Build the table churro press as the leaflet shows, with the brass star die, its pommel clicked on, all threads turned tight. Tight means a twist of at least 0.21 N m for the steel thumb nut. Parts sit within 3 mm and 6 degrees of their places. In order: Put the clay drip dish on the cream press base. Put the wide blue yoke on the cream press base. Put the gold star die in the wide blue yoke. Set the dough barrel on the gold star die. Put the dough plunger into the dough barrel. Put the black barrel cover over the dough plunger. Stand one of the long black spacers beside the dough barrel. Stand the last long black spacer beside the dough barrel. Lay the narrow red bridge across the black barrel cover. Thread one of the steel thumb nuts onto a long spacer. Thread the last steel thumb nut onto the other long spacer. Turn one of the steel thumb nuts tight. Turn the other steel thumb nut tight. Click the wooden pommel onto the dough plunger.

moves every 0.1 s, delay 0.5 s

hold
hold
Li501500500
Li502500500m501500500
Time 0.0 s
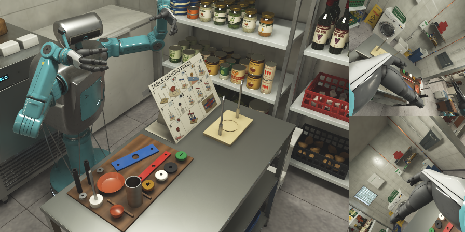C536 R439626514599497515515502401096t515488623i521606624m504606625e365683491 L487639624451510413418461542096t515512623i524395624m506394625e474691702

Lm502500500
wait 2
Li501500500
hold
Li501502501
Lt500495501i500509501m500506500
L500498500t500489501i500514501m500512500
Lt500489501i500512500m500512500
Lt500487500i500510499m500512500
Lt500488500i500511500m500512500
Lt500488500i500512500m500512500
Lt500487500i500513500m500512500
Lt500489500i500512500m500512500
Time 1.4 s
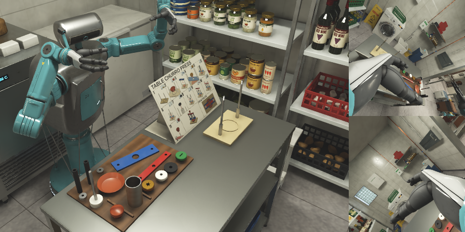C536 R439626514599497515515502401096t515488623i521606624m504606625e365683491 L487638624451510413418461542086t515505624i524406626m506402625e474691702

Lt500490500i500512500m501512500
Lt500491500i500512500m501512500
Lt500491500i500510500m500512500
R498494501e510500502 L499494501t500490500i500505500m500505500e499495499
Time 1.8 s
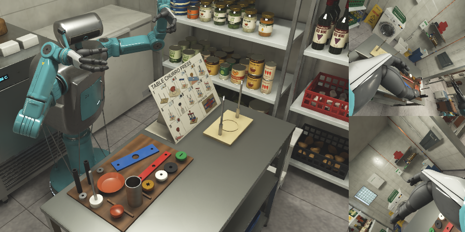C536 R439626514599497515515502401096t515488623i521606624m504606625e365683491 L487638624451510413418461542058t515491624i524419625m506416625e474691702

R497486501e521498505 L497486501t500490500i500503500m500506500e496487499
R497478501500500499500e526493509 L496477501500500499500t500494499i499505499m500504499e494479498
R498474500e527489511 L498474500t500499500i500501500m500502500e494475497
R501476500e525488512 L501477500t500497499i500502499m500502499e495477496
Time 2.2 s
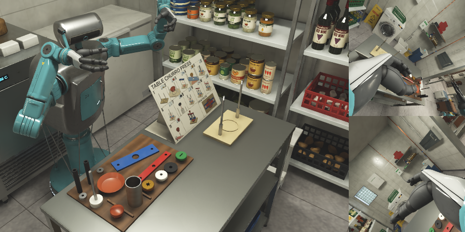C536 R439626514599497515515502401096t515488623i521606624m504606625e365683491 L487638624451510413418461542032t515479624i524434625m507431625e474691702

R503480500e523489513 L502480500t501486496i499506498m499506497e495480496
R503484499e521493514 L502484499t500499500i500499500m500501500e495483497
R502491499500500501500e520500515 L502491499500500501500t500495499i500502500m500502500e494489499
R503499499e517504512 L503498499t499506502i501496501m500497502e497497499
